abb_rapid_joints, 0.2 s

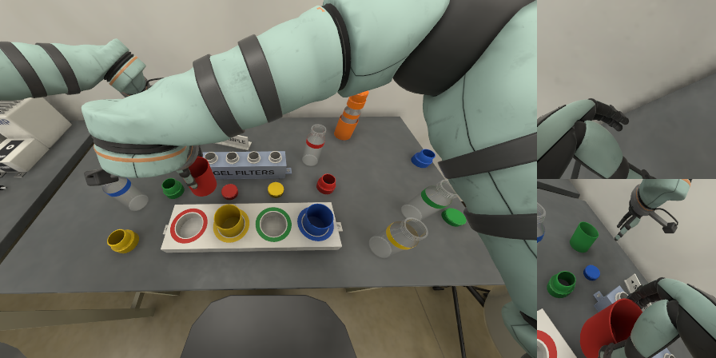R joints 129 18 -86 99 -132 94 -105, 418 152 141, -1 0 -100, 98 18 -1, 52, tips 13 7 105, 17 71 105, 3 72 105. L joints 112 69 -106 86 -126 72 -122, 656 326 104, -1 0 -100, -87 -50 1, 73, tips 13 3 104, 18 -82 105, 3 -82 105. Torso joints 192. Base. Head 0 43. Camera 186 -4 439, 58 0 -82, 0 -100 0
T_ROB_R: MoveAbsJ [128.7,17.7,-85.8,99.4,-131.6,93.9,-105.1], vmax, fine, tool0;
T_ROB_R: g_MoveTo 52.3;
T_ROB_R: Set_thumb [12.9,6.7,104.6];
T_ROB_R: Set_index [17.5,71.0,105.3];
T_ROB_R: Set_middle [3.1,72.1,105.3];
T_ROB_L: MoveAbsJ [112.0,69.3,-105.9,86.3,-125.9,72.0,-121.8], vmax, fine, tool0;
T_ROB_L: g_MoveTo 72.9;
T_ROB_L: Set_thumb [12.6,3.5,104.5];
T_ROB_L: Set_index [17.9,-81.9,105.3];
T_ROB_L: Set_middle [3.3,-82.2,105.3];
Set_torso [191.7];
Set_base [0.0,0.0,0.0];
Set_head [0.0,43.0];

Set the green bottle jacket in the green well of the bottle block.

T_ROB_R: MoveAbsJ [128.5,17.8,-85.9,99.4,-131.7,93.8,-105.1], vmax, fine, tool0;
T_ROB_R: g_MoveTo 37.3;
T_ROB_R: Set_thumb [13.8,27.7,102.3];
T_ROB_R: Set_index [16.9,57.7,104.3];
T_ROB_R: Set_middle [3.4,63.9,104.2];
T_ROB_L: MoveAbsJ [111.9,68.9,-106.0,86.0,-126.1,72.0,-121.7], vmax, fine, tool0;
T_ROB_L: g_MoveTo 72.5;
T_ROB_L: Set_thumb [12.7,3.1,104.5];
T_ROB_L: Set_index [17.9,-81.8,105.3];
T_ROB_L: Set_middle [3.4,-82.3,105.3];
Set_base [-38.7,17.0,0.0];
